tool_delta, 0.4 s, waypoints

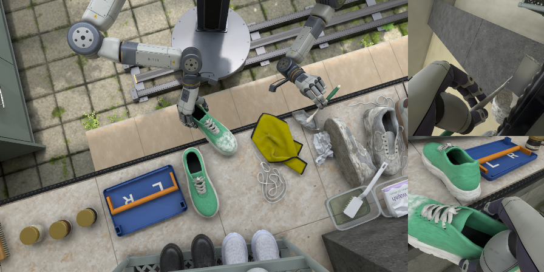R -9 1026 207, 41 86 -30, -59 0 -81, 57, tips 15 13 124, 21 85 126, 4 85 125, -12 83 121, -27 83 109. L 437 1016 250, 63 -1 -78, 22 96 17, 5, tips 16 -34 124, 24 -56 125, 6 -54 123, -10 -43 56, -22 -42 51. Base. Camera 1066, 0 99 13, 100 0 0

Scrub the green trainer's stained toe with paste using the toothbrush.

R500499500500500500485t499528494i500486499m501492499r500495499l500500500 L490468500499502510495t500487496i498507498m499506497r500500500l501500500 B500500500
